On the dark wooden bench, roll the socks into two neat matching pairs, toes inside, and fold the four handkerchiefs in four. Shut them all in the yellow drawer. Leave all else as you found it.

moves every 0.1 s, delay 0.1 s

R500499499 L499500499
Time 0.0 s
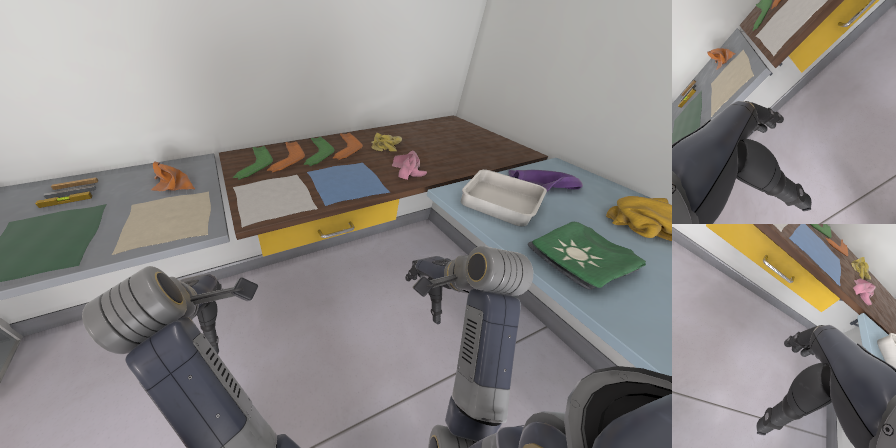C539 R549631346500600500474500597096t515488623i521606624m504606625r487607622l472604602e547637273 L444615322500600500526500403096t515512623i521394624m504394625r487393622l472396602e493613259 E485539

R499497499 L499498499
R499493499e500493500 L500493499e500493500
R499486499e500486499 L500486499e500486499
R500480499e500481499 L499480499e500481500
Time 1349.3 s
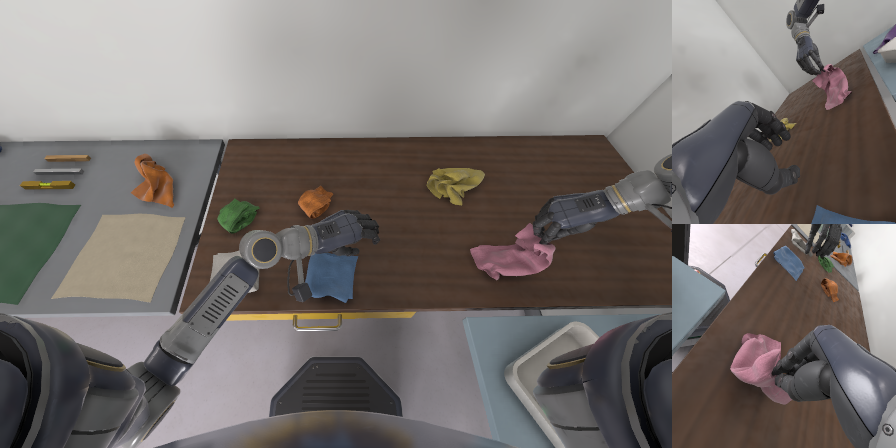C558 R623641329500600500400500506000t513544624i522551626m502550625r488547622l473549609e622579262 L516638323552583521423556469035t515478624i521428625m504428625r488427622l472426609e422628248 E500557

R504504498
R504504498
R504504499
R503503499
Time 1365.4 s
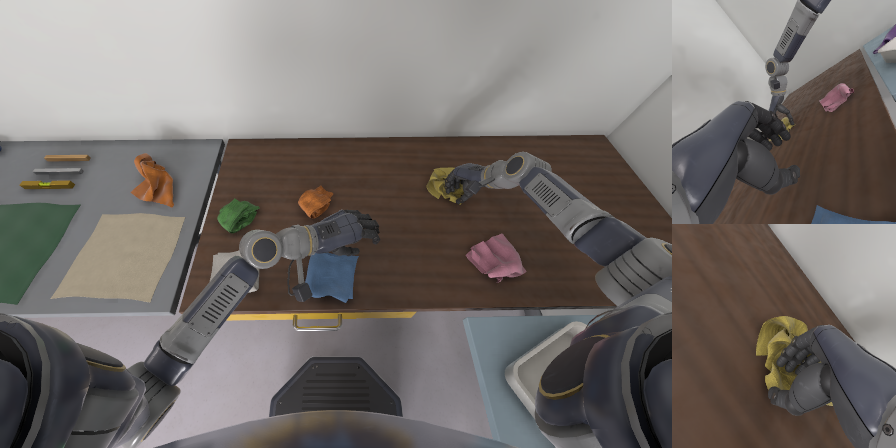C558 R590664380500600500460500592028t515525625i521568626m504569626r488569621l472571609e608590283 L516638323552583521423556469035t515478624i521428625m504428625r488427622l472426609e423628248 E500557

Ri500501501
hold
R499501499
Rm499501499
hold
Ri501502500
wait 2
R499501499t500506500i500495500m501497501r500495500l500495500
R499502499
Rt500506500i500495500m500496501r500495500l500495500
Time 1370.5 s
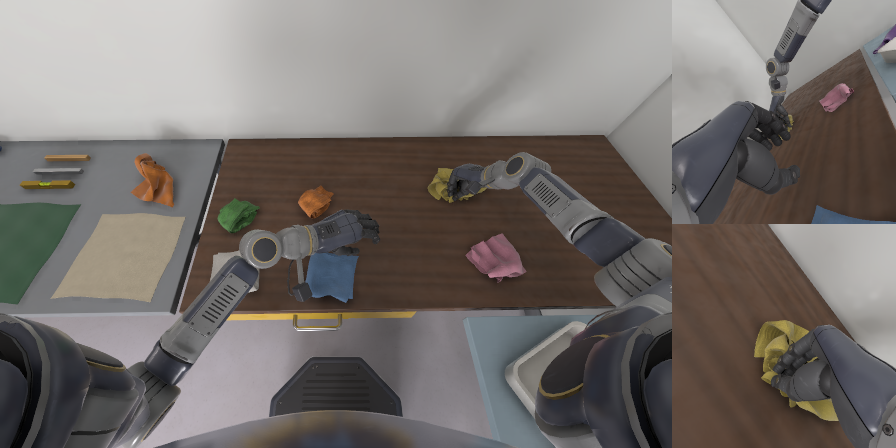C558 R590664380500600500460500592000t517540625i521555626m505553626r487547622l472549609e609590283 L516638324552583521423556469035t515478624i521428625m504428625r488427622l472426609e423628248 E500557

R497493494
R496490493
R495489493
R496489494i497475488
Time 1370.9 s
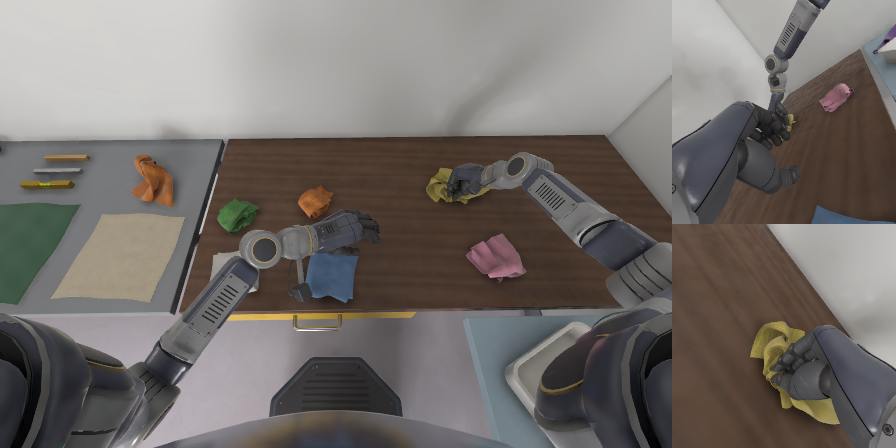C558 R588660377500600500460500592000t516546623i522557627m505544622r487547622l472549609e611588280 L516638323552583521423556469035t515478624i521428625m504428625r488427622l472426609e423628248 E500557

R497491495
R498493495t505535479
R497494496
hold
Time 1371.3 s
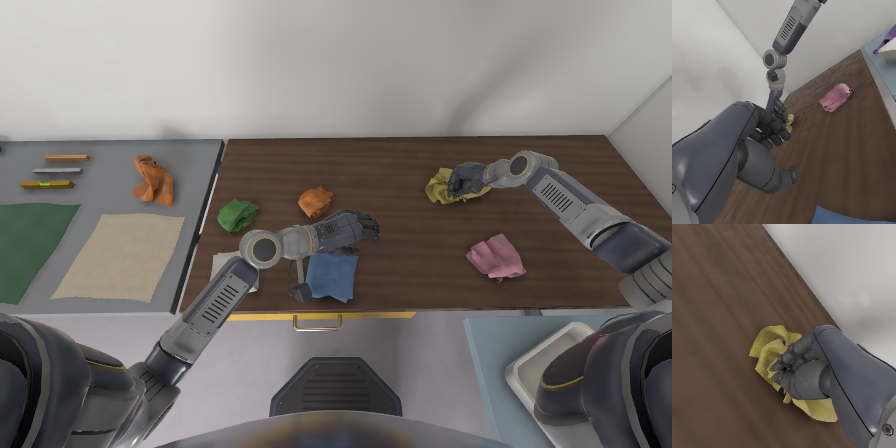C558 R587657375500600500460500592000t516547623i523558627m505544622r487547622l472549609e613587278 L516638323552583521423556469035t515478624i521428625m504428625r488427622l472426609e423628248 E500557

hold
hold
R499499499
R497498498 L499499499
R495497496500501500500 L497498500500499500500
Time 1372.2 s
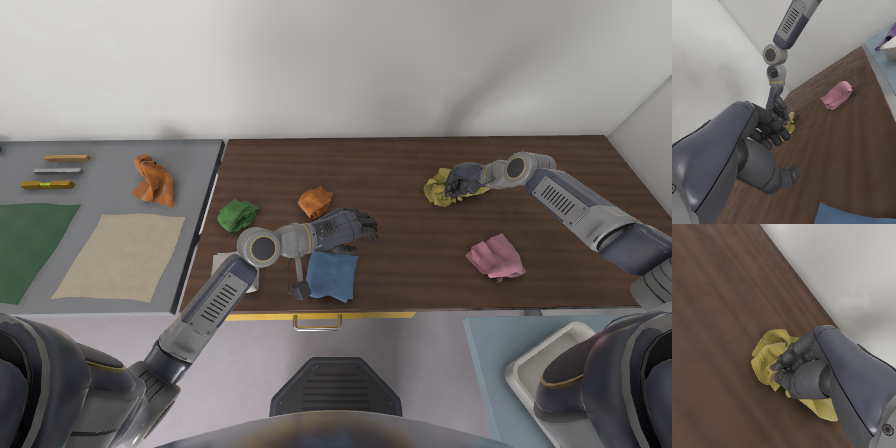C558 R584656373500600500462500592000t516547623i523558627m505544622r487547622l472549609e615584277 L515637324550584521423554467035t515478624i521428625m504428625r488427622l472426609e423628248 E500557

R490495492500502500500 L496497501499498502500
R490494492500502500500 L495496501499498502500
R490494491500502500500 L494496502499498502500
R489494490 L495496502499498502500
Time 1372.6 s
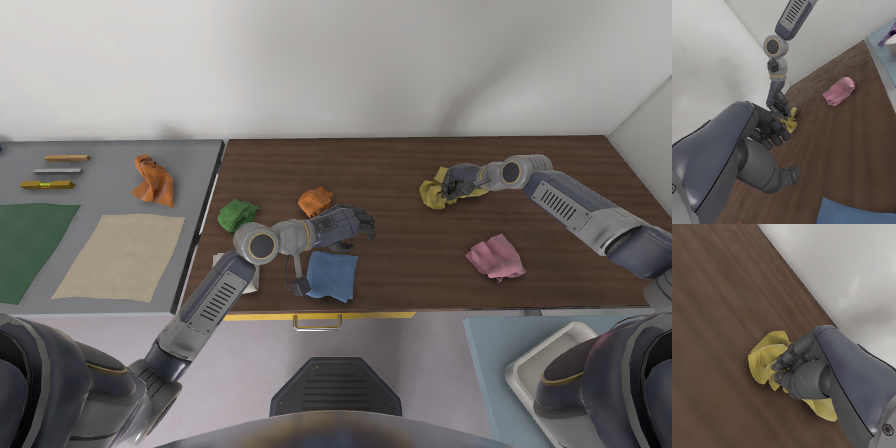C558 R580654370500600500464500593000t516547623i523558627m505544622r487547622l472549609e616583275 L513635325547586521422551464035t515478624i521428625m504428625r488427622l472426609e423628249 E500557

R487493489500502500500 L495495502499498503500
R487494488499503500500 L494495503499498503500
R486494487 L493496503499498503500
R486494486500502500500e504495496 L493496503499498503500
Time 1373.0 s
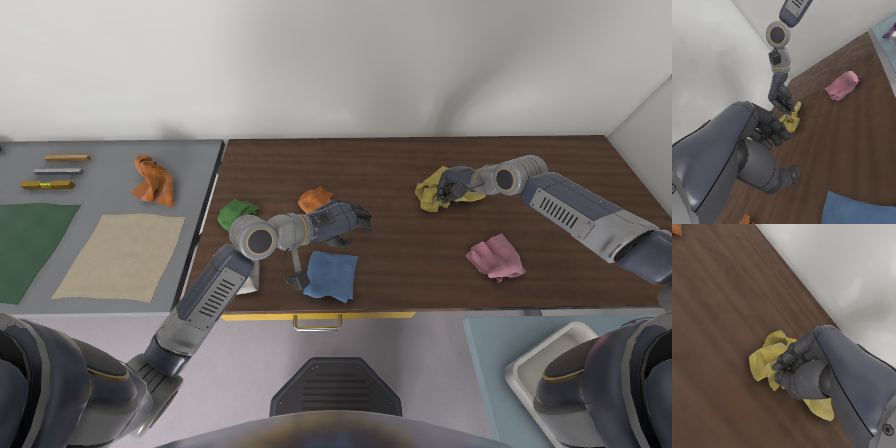C558 R574651365500600499467501594000t516547623i523558627m505544622r487547622l472549609e618581273 L511634327542588520421547461035t515478624i521428625m504428625r488427622l472426609e422628252 E500557

R486495484501502500500e504496494 L492496504499497504500
R486495483501502500500 L492496503498497504500
R484495482 L492496504498498503500
R484496480501500501500 L491496505498498504500
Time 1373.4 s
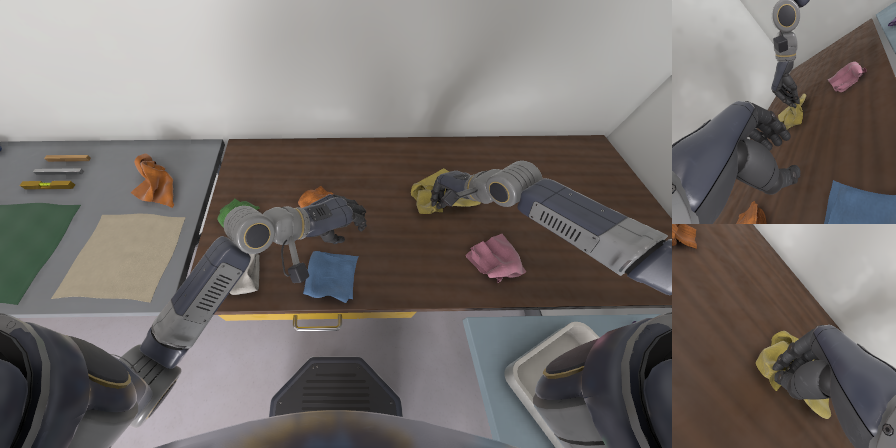C558 R568649358500600500470499595000t516547623i523558627m505544622r487547622l472549609e620580270 L507632329536591520420541456035t515478624i521428625m504428625r488427622l472426609e421627256 E500557

R484497479 L491496505498497504500
R485497478501500500500 L492496504498497503500
R486497477501500500500 L492496504498497504500
R488497477501500500500e502505487 L492497504498497504500
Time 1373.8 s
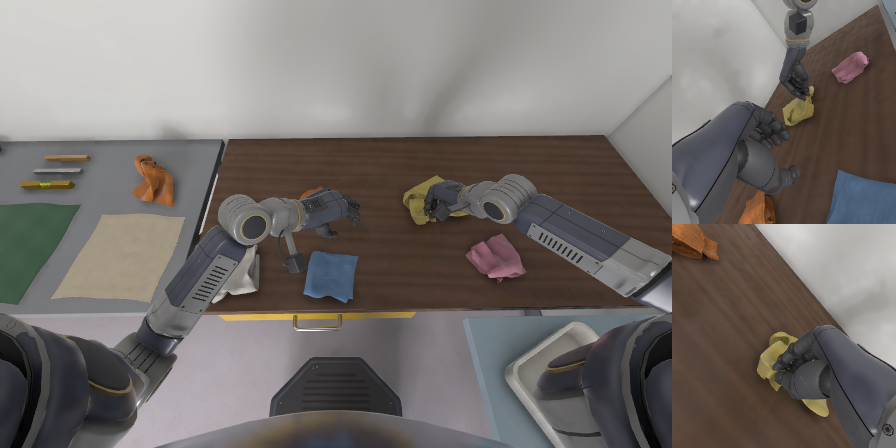C558 R562648349499600502470497595000t516547623i523558627m505544622r487547622l472549609e620584263 L503631332530594518420535451035t515478624i521428625m504428625r488427622l472426609e419625260 E500557

R490498477501500501500e502505485 L494498503498497504500
R492498478501499501500e502506483 L495498503498497503500
R494499479501498500500e502504483 L496498503499498503500
R496500479502498500500e502501483 L496499503499499502500
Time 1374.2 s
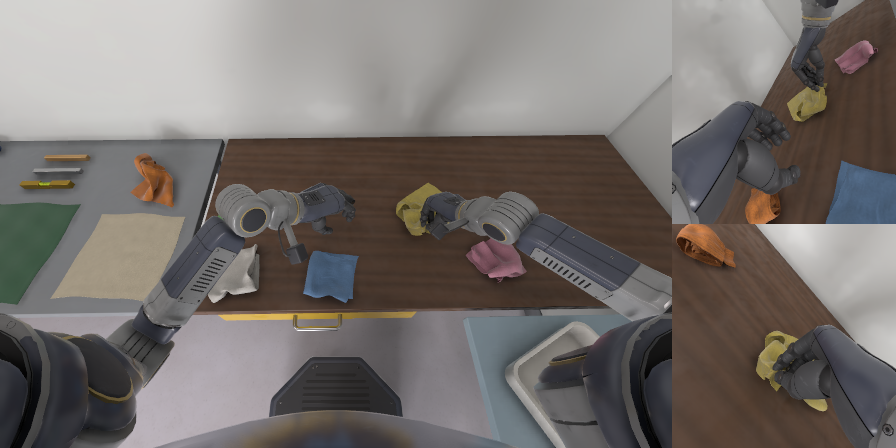C558 R559647340498600504468495595000t516547623i523558627m505544622r487547622l472549609e621586256 L501630333524596516420529447035t515478624i521428625m504428625r488427622l472426609e417623265 E500557

R496501480501498501500e502501482 L496500502499500502500
R497501481501498501500e501501483 L497500501498500502500
R498501482501497500500 L497499501499500502500
R498501482 L497499501499500502500
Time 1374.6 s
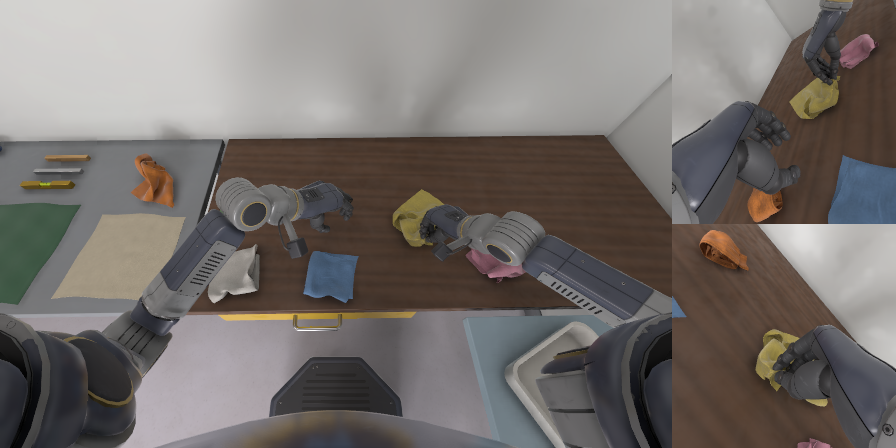C558 R557648332497600506465493593000t516547623i523558627m505544622r487547622l472549609e622586248 L500630335521597514419526447035t515478624i521428625m504428625r488427622l472426609e416622268 E500557

R498501483501498500500 L498500501
R498502485 L499500501499500501500
R498502486500498501500 L499499500499500501500
R499501487500498501500 L498499500499500501500
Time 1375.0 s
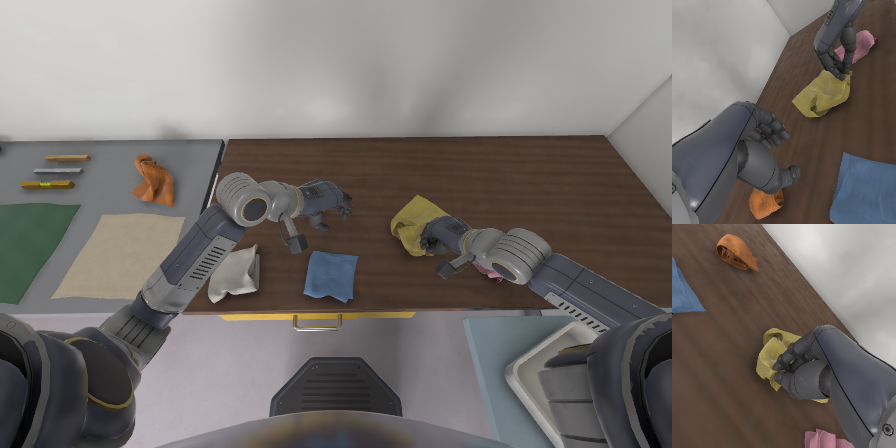C558 R557649325496600507463492592000t515547623i523558627m505544622r487547622l472549609e622586241 L499630335519597512419523446035t515478624i521428625m504428625r488427622l472426609e416621270 E500557

R499501488501499500500 L498500500500500501500
R499501489501499500500 L499500500500500501500
R499501490 L500499499499500501500
R499501490500499500500 L499499500499500501500
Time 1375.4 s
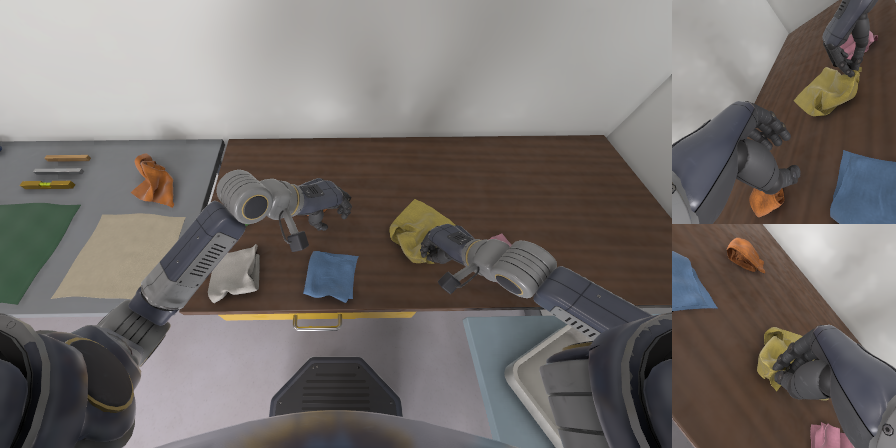C558 R557650321496600508461491592000t515547623i523558627m505544622r487547622l472549609e622586236 L499630336518598511419521446035t515478624i521428625m504428625r488427622l472426609e415620272 E500557

R500501493
R500500496
hold
hold
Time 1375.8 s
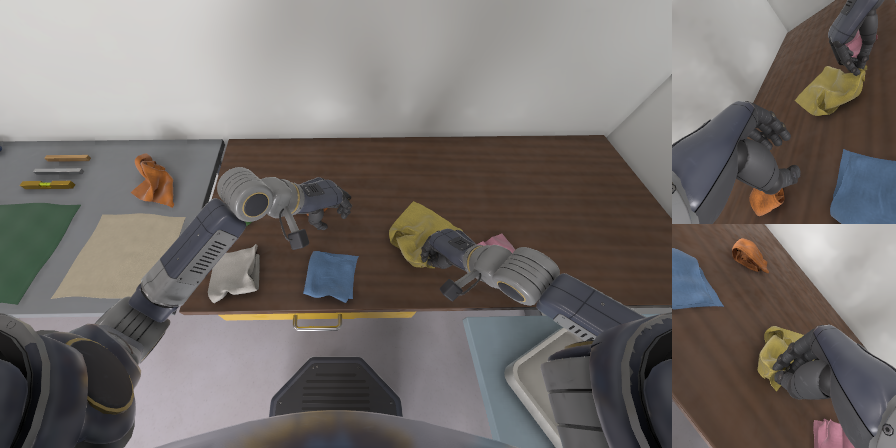C558 R557650319496600508461491592000t515547623i523558627m505544622r487547622l472549609e622585235 L499630336517598511418520446035t515478624i521428625m504428625r488427622l472426609e415619272 E500557

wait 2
R500500499e495510494
Re491517489
R500498499501499500500
R502495500501498500500 L500499499
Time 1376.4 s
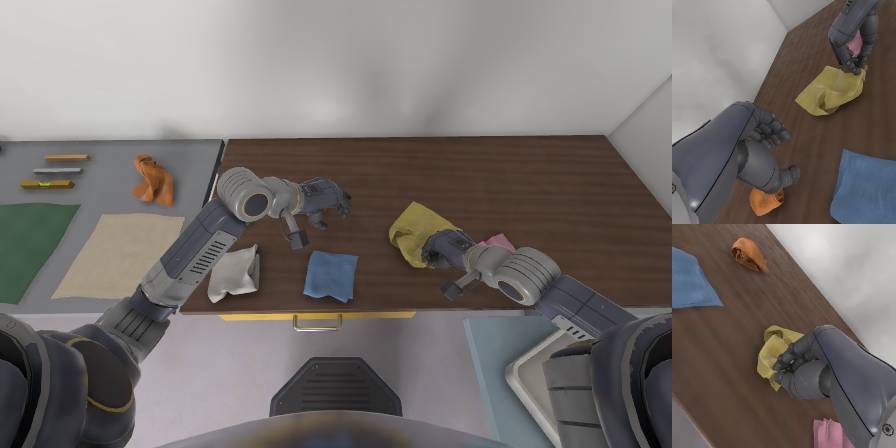C558 R557650319496600508461491591000t515547623i523558627m505544622r487547622l472549609e620589231 L499630336517598511418520446035t515478624i521428625m504428625r488427622l472426609e415619272 E500557

R503493501501498500500
R505492501501498500500
R505491501501497501500
R506490501501497501500
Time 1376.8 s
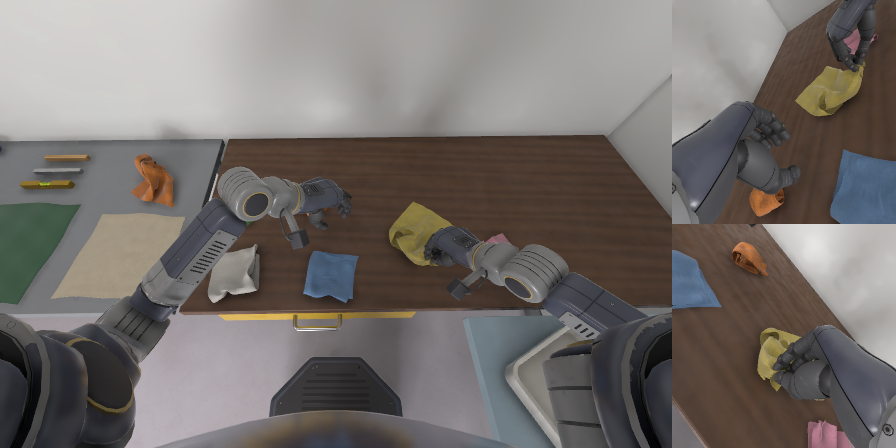C558 R559647320495599509457490590000t515547623i523558627m505544622r487547622l472549609e623583233 L499630336517598511418520446035t515478624i521428625m504428625r488427622l472426609e415619272 E500557

R508489502502496501500
R509487503502495501500
R511486504502495500500
R512486504502495501500
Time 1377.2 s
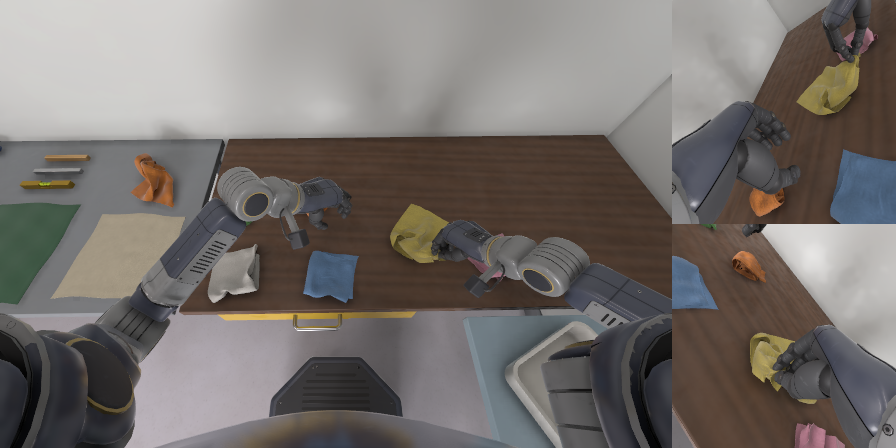C558 R563642321493599511452487587000t515547623i523558627m505544622r487547622l472549609e627568236 L499630336517598511418520446035t515478624i521428625m504428625r488427622l472426609e415619273 E500557

R512486503501495501500e504451516 Le500500500
R514487504501495501500e501460511
R515488505502496501500t505534479
R515487506502496501500
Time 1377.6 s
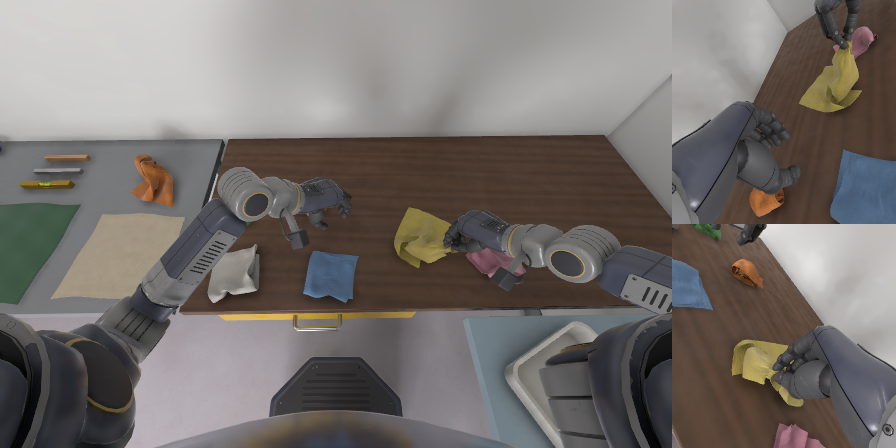C558 R569636323491599513445485582000t515547623i523558627m505544622r487547622l472549609e627552239 L499630336517598511418520446035t515478624i521428625m504428625r488427622l472426609e415619272 E500557

R514488505501495501500e500518483
R513489505501495501500e499516488
R512490505501496501500e499514490
R511492505501497501500
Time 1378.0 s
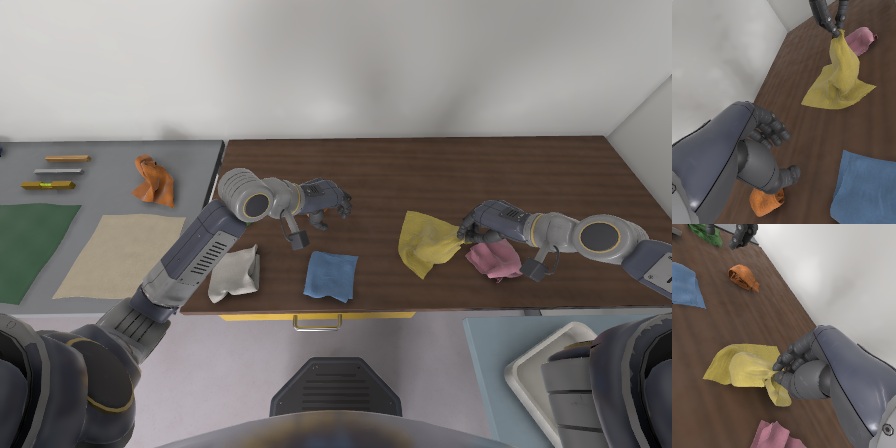C558 R575632326489598514440482578000t515547623i523558627m505544622r487547622l472549609e627560233 L499631336517598511418520446035t515478624i521428625m504428625r488427622l472426609e415620272 E500557

R511493504501497500500
R509494503501497500500
R508495502501498500500
R506495502501498501500
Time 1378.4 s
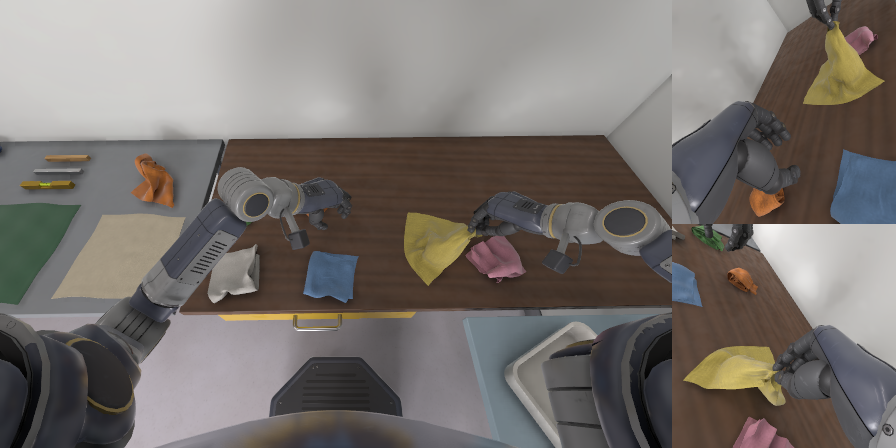C558 R580629328488598515437480575000t515547623i523558627m505544622r487547622l472549609e626564231 L499630336517598511418520446035t515478624i521428625m504428625r488427622l472426609e415620272 E500557

R505496501
R502498500500499500500
hold
R499499499
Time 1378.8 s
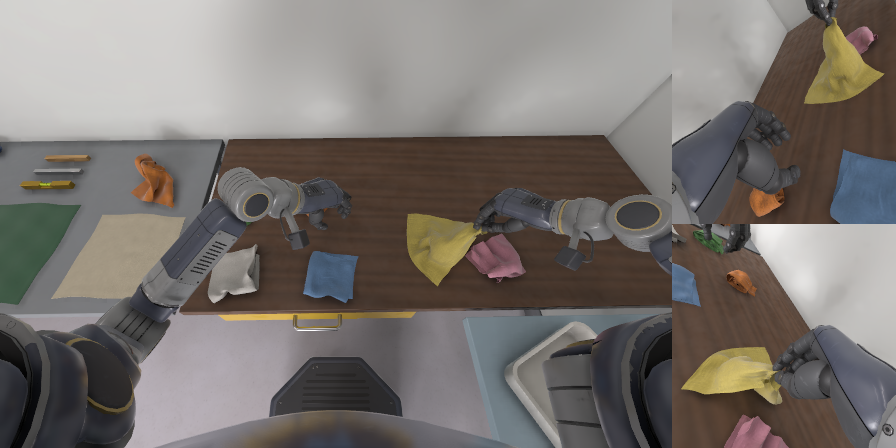C558 R582628329487598515436480574000t515547623i523558627m505544622r487547622l472549609e626565231 L499630336517598511418520446035t515478624i521428625m504428625r488427622l472426609e415620272 E500557

hold
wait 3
R500500501 L502500497
R502501502500499500500 L505501495500498501500
R502501502500498500500 L507501494500497501500
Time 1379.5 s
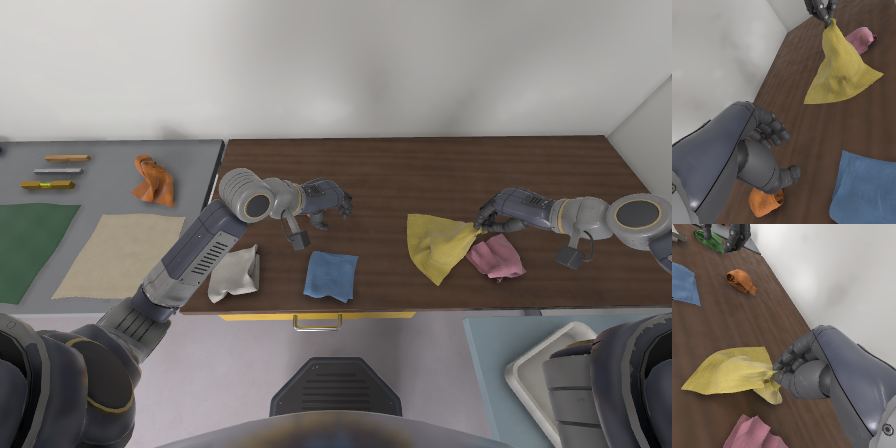C558 R582628330487598515435480574000t515547623i523558627m505544622r487547622l472549609e626566232 L500631335516598511419520445035t515478624i521428625m504428625r488427622l472426609e416620272 E500557

R502501502 L508501494499498501500
R502501503500498500500 L509502493499497501500
R502502504 L510503493499496501500
R503503504500498500500 L512503492499496501500
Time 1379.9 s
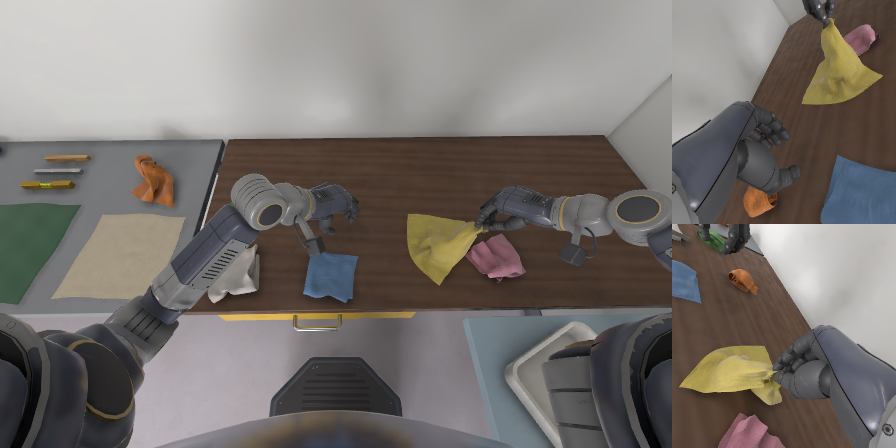C558 R583629331486598514433480572000t515547623i523558627m505544622r487547622l472549609e626568234 L504632332514598510421518441035t515478624i521428625m504428625r488427622l472426609e419621273 E500557

R503503504501497500500 L513503491499496501500
R503504505501497500500 L514504490499496501500
R504504505500497499500 L515505490499495502500
R504505506500497499500e501502511 L517506490499494502500
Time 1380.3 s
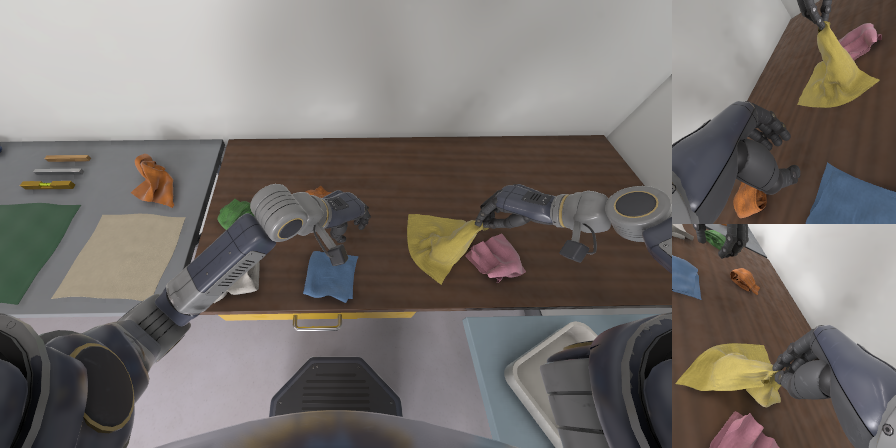C558 R585631334486598514430480569000t515547623i523558627m505544622r487547622l472549609e626571236 L511634329511599509425515435035t515478624i521428625m504428625r488427622l472426609e424622275 E500557

R504506507500497500500 L518506490499494502500
R503506507500496500500 L519506489499494502500
R503506507500496500500 L520507490498494502500
R503508506500497500500 L520508490498494501500
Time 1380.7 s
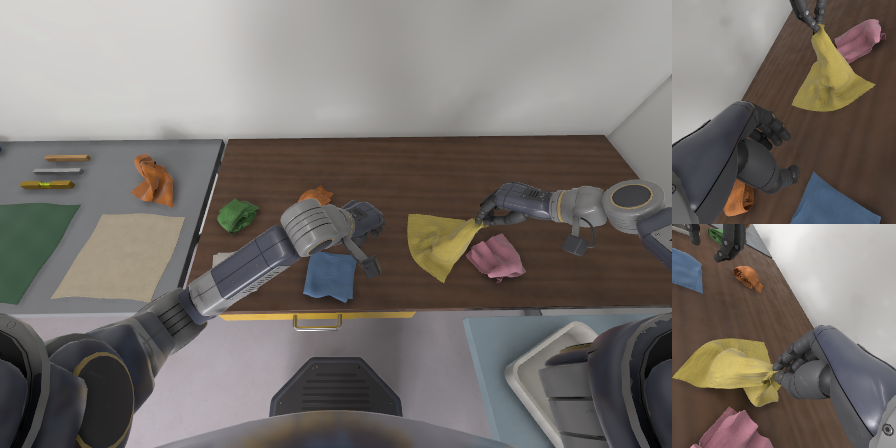C558 R587634337485598513426480565000t515547623i523558627m505545622r487547622l472549609e626573241 L519637324507599508431510428035t515478624i521428625m504428625r488427622l472426609e431623278 E500557

R503508507500497500500 L520507490498493501500
R502508507500497500500 L519508491498493502500
R502509506500497499500 L518508492498493502500e517495513
R501509505500497499500 L517508492498493501500e516495511
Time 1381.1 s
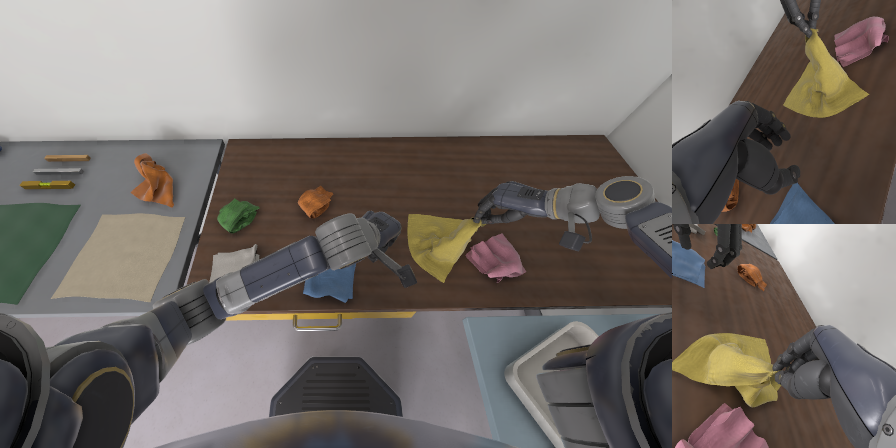C558 R589638341484598512423480561000t515547623i523558627m505545622r487547622l472549609e625577246 L528641321504600505439506421035t515478624i521428625m504428625r488427622l472426609e439622283 E500557

R501508505500498500500 L516507493499494501500
R501508505500498500500 L515507494499495501500
R501507504 L514507494498495501500
R500506504501499500500 L512506495498496501500
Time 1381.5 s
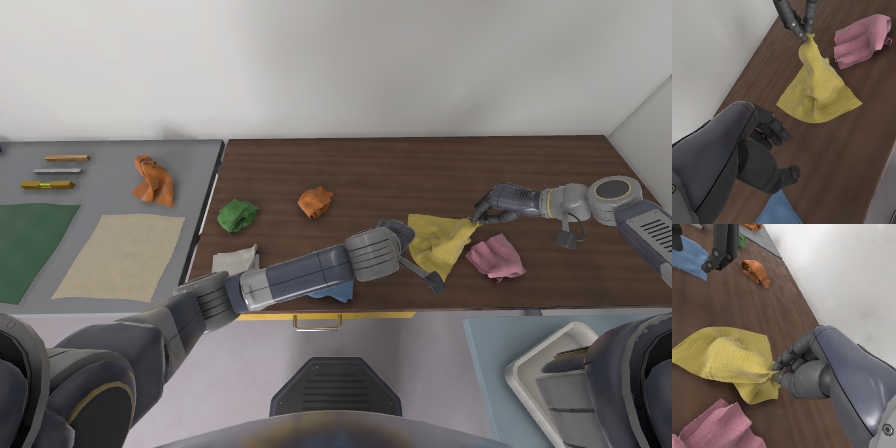C558 R589642343484598512422480559000t515547623i523558627m505545622r487547622l472549609e624580250 L535644318501600502446503416035t515478624i521428625m504428625r488427622l472426609e446620286 E500557

R500506503501498500500 L510505495499496500500
R500505503500498500500 L509504496500496500500
R500504503 L507504497499497501500
R500504502500499500500e499501507 L507504497499498501500
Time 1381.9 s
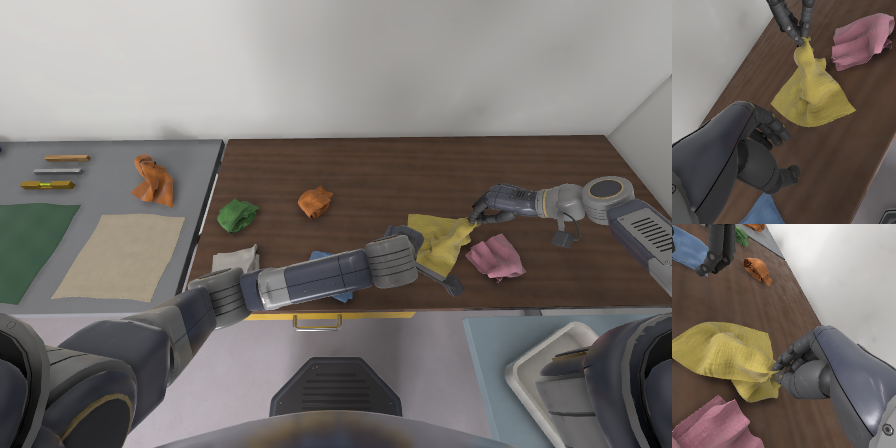C558 R590645345484598512420480557000t515548623i523558627m505545622r487547622l472549609e623582252 L539647317500600501451501413035t515478624i521428625m504428625r488427622l472426609e451619287 E500557

R499504501e500499506 L506504497499498500500
Re500500504 L503501498
hold
R499499499 L499499499
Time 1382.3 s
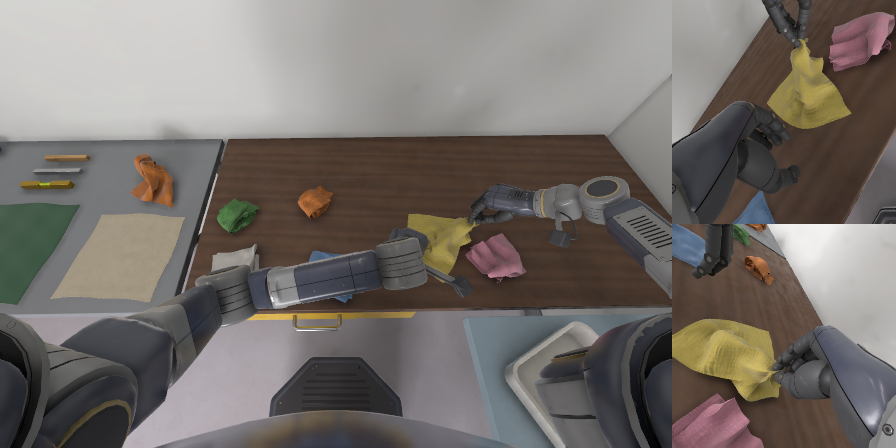C558 R590646345483598511420480556000t515548623i523558627m505545622r487547622l472549609e623581253 L541647316500600500453500412035t515478624i521428625m504428625r488427622l472426609e453619288 E500557

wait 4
L498500499
hold
hold
hold
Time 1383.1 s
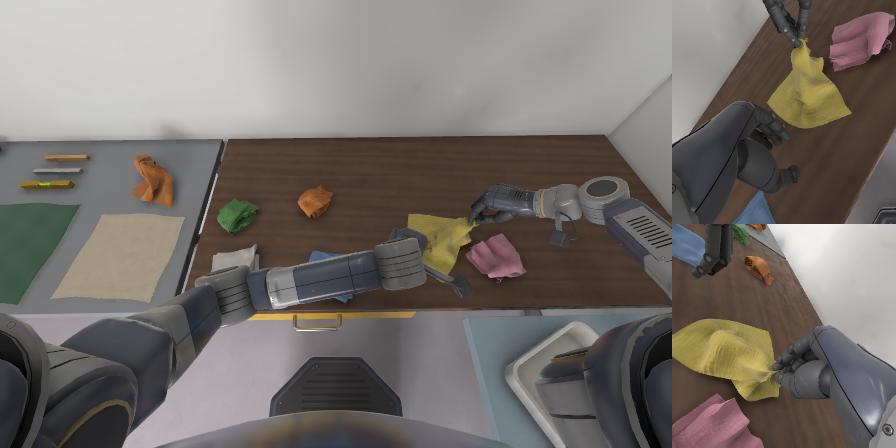C558 R590646345484598511420480556000t515548623i523558627m505545622r487547622l472549609e623581253 L541648316500600500452500412035t515478624i521428625m504428625r488427622l472426609e452619288 E500557

R500499499500499500500 L503499501500499500500
R500499499500498500500 L507499502500497500500
R499499500500498500500 L509500503501497500500
R499499499500497500500 L511501503501497500500
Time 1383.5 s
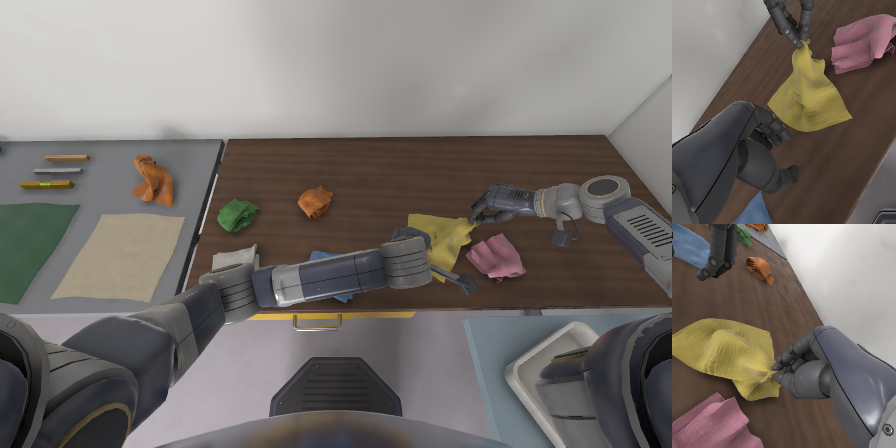C558 R590646346483598511419480555000t515548623i523558627m505545622r487547622l472549609e623582254 L544648317500600500455500411035t515478624i521428625m504428625r488427622l472426609e456617289 E500557

R499498499500497499500 L513502503500496500500
R499498499500496500500 L514502504500495500500
R498499499500495500500 L516504504500494500500
R498499499501496500500 L518505504500493500500
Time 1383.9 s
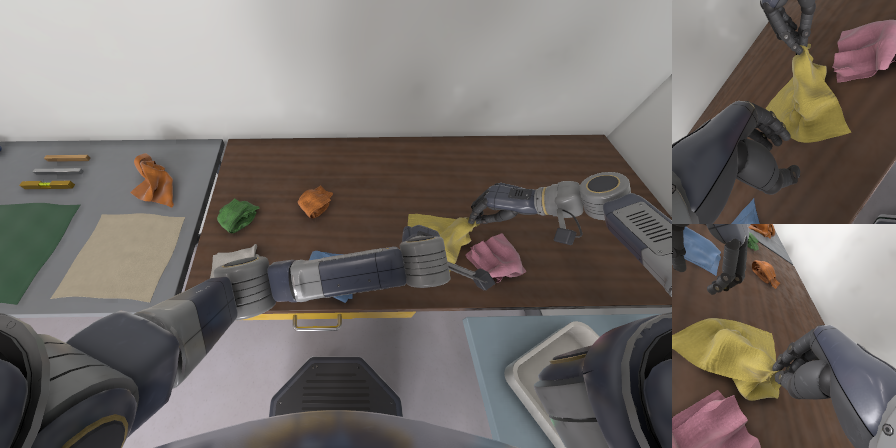C558 R590646345483598510415480549000t515548623i523558627m505545622r487547622l472549609e622582256 L550649319499600500462500407035t515478624i521428625m504428625r488427622l472426609e463614291 E500557

R499499499500496500500 L519506504501493500500
R500499499500495500500 L518507504501493499500
R499499499500493500500 L517508503500493499500
R498500500500493500500 L516509503500493500500
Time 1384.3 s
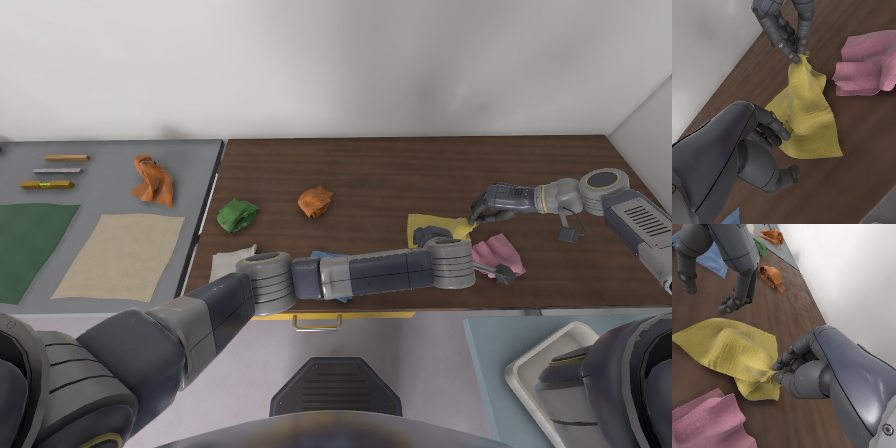C558 R590646345482598509412480542000t515548623i523558627m505545622r487547622l472549609e622582259 L559653321499600500472500404035t515478624i521428625m504428625r488427622l472426609e473611291 E500557

R498500500500493500500 L514509502500493500500
R498501499500494500500 L512509501500494499500
R499501499500495499500 L509509500501495499500
R498501499500495499500 L507508500501495500500
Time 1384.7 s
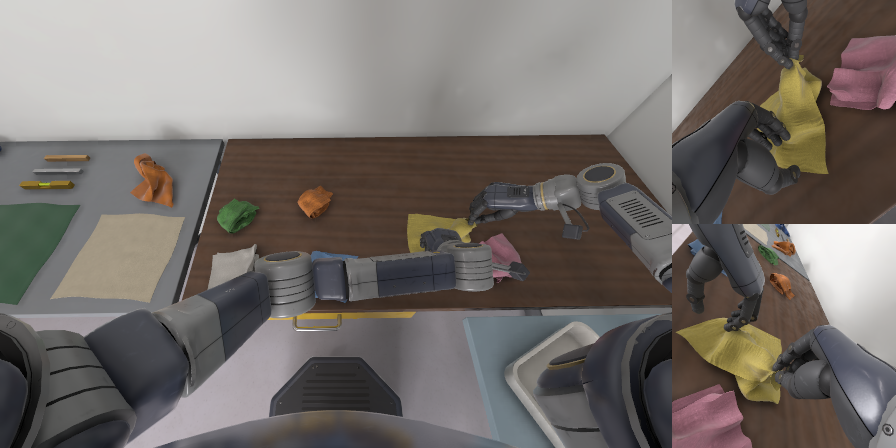C558 R589647345482598507408480534000t515548623i523558627m505545622r487547622l472549609e621582263 L565657322500600500482500402035t515478624i521428625m504428625r488427622l472426609e480608289 E500557

R499500499500496500500 L506507500500496500500
R498500499500497500500 L505506500500497500500
hold
hold
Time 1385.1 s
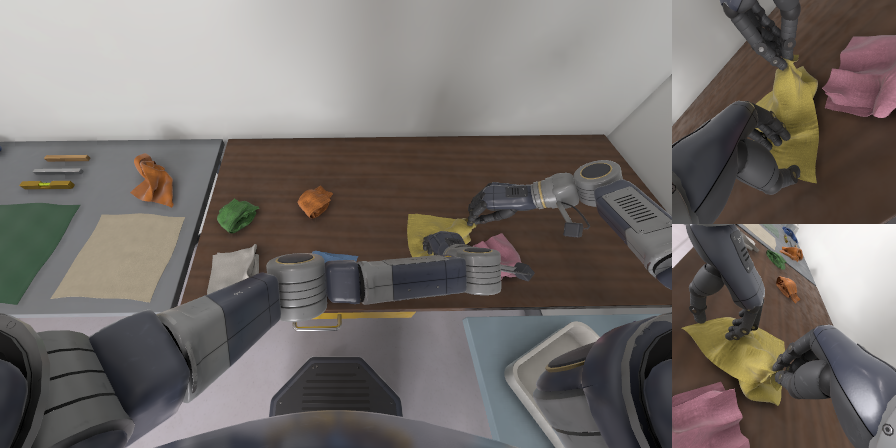C558 R589647346481598506407480530000t515548623i523558627m505545622r487547622l472549609e620582264 L567660323499600500486500401035t515478624i521428625m504428625r488427622l472426609e484606288 E500557

L499499499
hold
hold
L499501499
L499502499
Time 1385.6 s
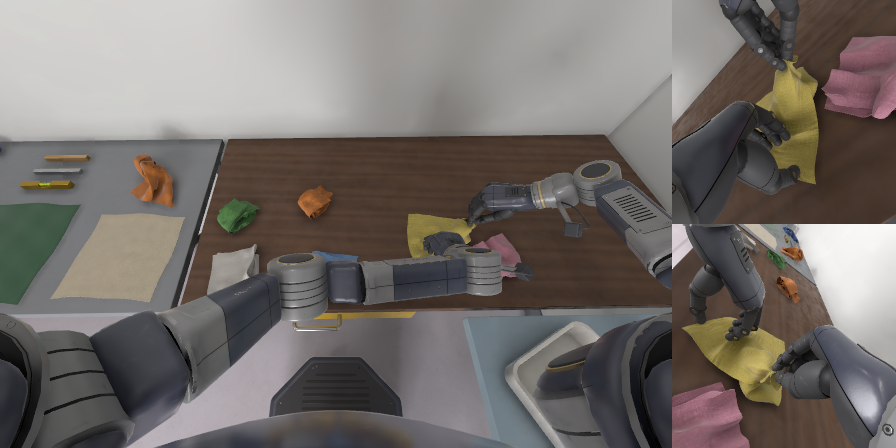C558 R589647346482598506407481530000t515548623i523558627m505545622r487547622l472549609e620582264 L567660323499600500486500401035t515478624i521428625m504428625r488427622l472426609e485606288 E500557

L499504499
L499505500
L499505500500500499500
L499505499e501498501
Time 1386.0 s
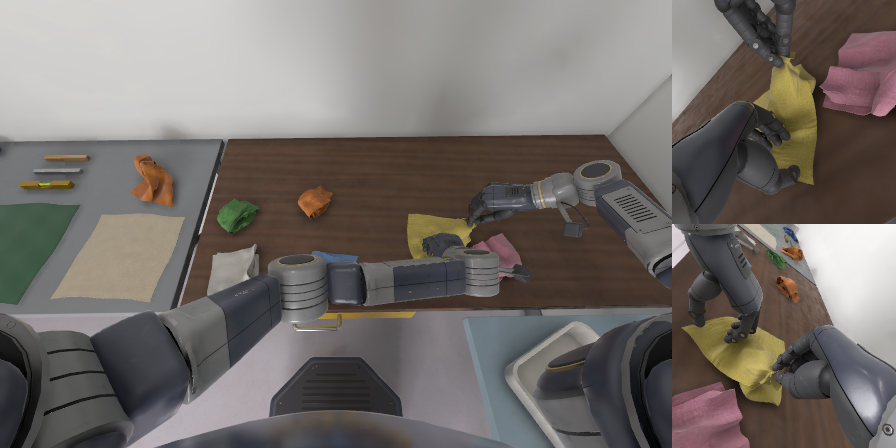C558 R589647346482598506407481530000t515548623i523558627m505545622r487547622l472549609e620582264 L567662323500600500486500401035t515478624i521428625m504428625r488427622l472426609e485607287 E500557

L499504500
L499502500
hold
hold
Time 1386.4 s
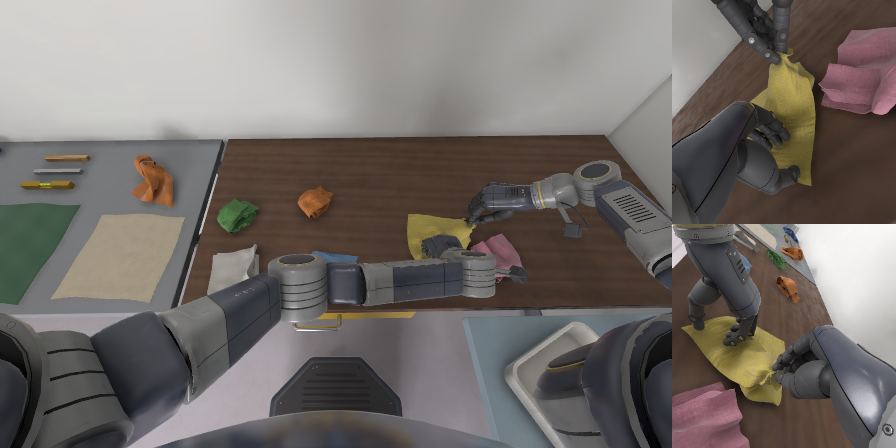C558 R589648346482598506407481530000t515548623i523558627m505545622r487547622l472549609e620582264 L567664323500600500486500401035t515478624i521428625m504428625r488427622l472426609e485606287 E500557

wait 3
L499501499
L499502499
L499502499
L499501499
